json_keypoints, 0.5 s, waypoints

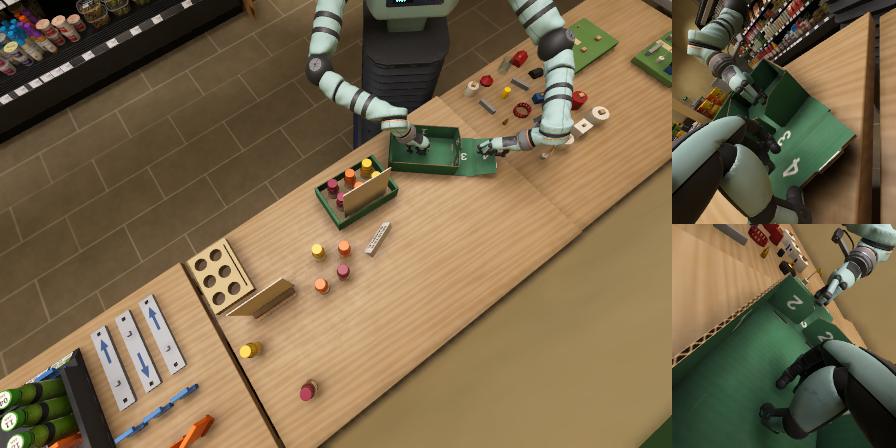R 523 14 13, 0 0 -100, 22 98 0, 12, tips 15 22 102, 14 55 103, 5 37 62. L 548 251 26, -1 -12 -99, 10 99 -12, 26, tips 13 -13 90, 13 -68 91, 5 -36 63. Base. Camera 1104 -210 956, -32 -6 -95, 0 100 -6
{"right": {"points": [523.1, 13.8, 132.6, 519.4, -1.3, 12.6, 526.3, 29.5, 12.7], "thumb": [14.9, 21.5, 101.9], "index": [14.2, 54.8, 102.7], "middle": [5.4, 36.8, 62.3]}, "left": {"points": [549.5, 264.9, 145.6, 550.4, 273.8, 23.7, 545.6, 228.1, 29.2], "thumb": [12.6, -13.3, 89.9], "index": [13.1, -68.0, 91.2], "middle": [5.0, -36.4, 62.8]}, "base": [0.0, 0.0, 0.000]}

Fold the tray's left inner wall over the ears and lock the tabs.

{"right": {"points": [523.7, 11.9, 119.4, 517.6, -14.4, -0.3, 528.6, 35.5, -0.9], "thumb": [12.1, 8.5, 105.3], "index": [12.7, 71.9, 106.1], "middle": [5.4, 36.8, 62.4]}, "left": {"points": [548.8, 235.2, 190.1, 548.4, 234.2, 67.8, 544.3, 188.1, 77.4], "thumb": [13.4, -11.7, 90.3], "index": [12.8, -67.6, 91.5], "middle": [5.0, -36.4, 62.9]}, "base": [0.0, 0.2, 0.000]}
